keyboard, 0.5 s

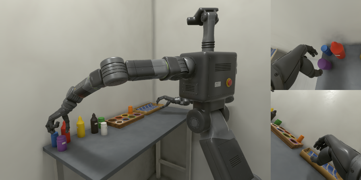R 199 355 1387, -75 64 18, -62 -77 13, 31, tips 15 24 124, 21 70 125, 4 70 125, -12 71 122, -28 73 109. L -409 339 828, 0 100 0, 100 0 1, 58, tips 15 -10 124, 24 -83 125, 7 -83 125, -10 -40 65, -21 -39 60. Base. Camera 448, 0 16 99, 100 3 0

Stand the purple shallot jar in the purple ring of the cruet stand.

R> x1 L> f36
